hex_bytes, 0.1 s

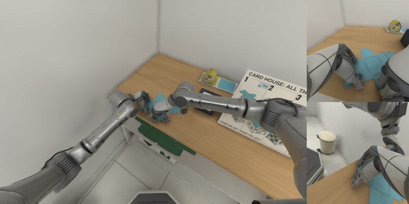R 34 665 398, 1 99 -13, -100 2 6, 17, tips 16 27 122, 18 74 123, 7 47 80, -10 43 72. L -23 661 506, 54 84 -6, -9 -1 -100, 29, tips 15 -20 122, 16 -82 123, 7 -47 80, -11 -44 72. Base. Head -1 51. Camera 1468, 0 78 63, 100 0 0

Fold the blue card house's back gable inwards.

8037F07DA800800800D5A8008008008008008008008008008008008008008008008008008009E3800800800800800800800800800800800800800800800800800
